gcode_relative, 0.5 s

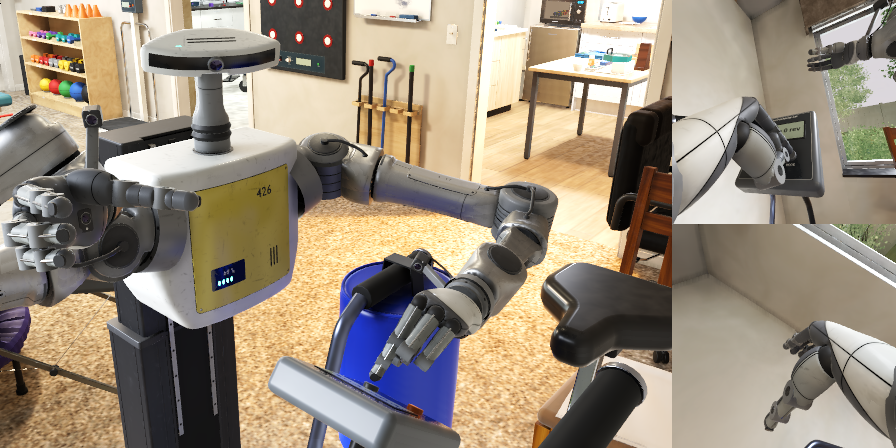R 497 -430 1412, 97 17 17, 15 -98 12, 104, tips 9 -10 133, 25 112 135, 7 113 135, -11 113 131. L 558 -177 1158, -16 -80 -58, -39 59 -71, 0, tips 23 -48 87, 19 -51 134, 6 -47 80, -11 -43 72. Camera 943 -688 1596, -62 69 -38, 75 67 1

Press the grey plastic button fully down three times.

T1 G91 G1 X0.1 Y1.2 Z-0.3
T2 G91 G1 X-0.8 Y-7.0 Z-10.3
